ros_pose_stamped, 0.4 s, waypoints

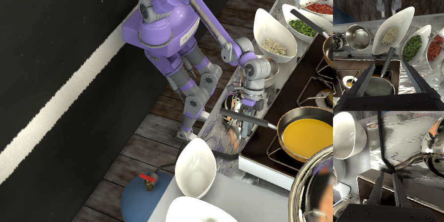R 530 -606 850, 3 -42 -91, 10 90 -42, 24. L 545 -46 1084, 0 0 -100, 0 100 0, 80. Camera 847 -1561 2022, -39 58 -72, 88 46 -11
right_pose: {position: {x: 0.5299, y: -0.6062, z: 0.8503}, orientation: {x: 0.044, y: 0.975, z: -0.217, w: 0.023}}
right_gripper: {position: 0.0236}
left_pose: {position: {x: 0.5448, y: -0.0456, z: 1.0835}, orientation: {x: 0.000, y: 1.000, z: 0.000, w: 0.000}}
left_gripper: {position: 0.0800}

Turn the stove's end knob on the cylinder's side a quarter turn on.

right_pose: {position: {x: 0.5297, y: -0.6089, z: 0.8479}, orientation: {x: 0.044, y: 0.975, z: -0.218, w: 0.023}}
right_gripper: {position: 0.0234}
left_pose: {position: {x: 0.5449, y: -0.0461, z: 1.0835}, orientation: {x: 0.000, y: 1.000, z: 0.000, w: 0.000}}
